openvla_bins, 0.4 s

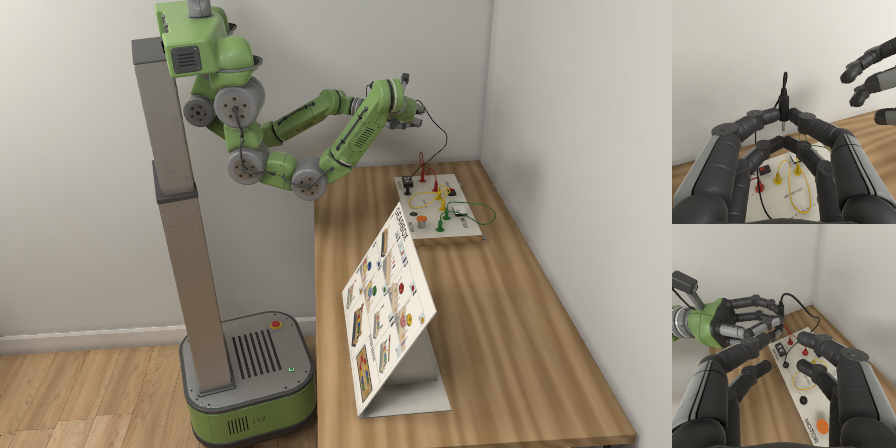R 202 -309 1737, 30 3 95, 93 23 -30, 29, tips 18 -22 147, 18 23 146, -18 23 146, -18 -23 146. L 222 -321 1838, 93 25 -28, -37 50 -79, 6, tips 19 10 147, 18 -12 146, -18 -6 146, -18 5 146. Base. Camera 980, -5 -86 -51

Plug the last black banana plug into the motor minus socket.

142 99 147 128 128 128 59 128 128 128 128 128 128 128 128 128 128 128 128 128 147 125 126 121 121 0 128 128 128 128 128 128 128 128 128 128 128 128 128 128 128
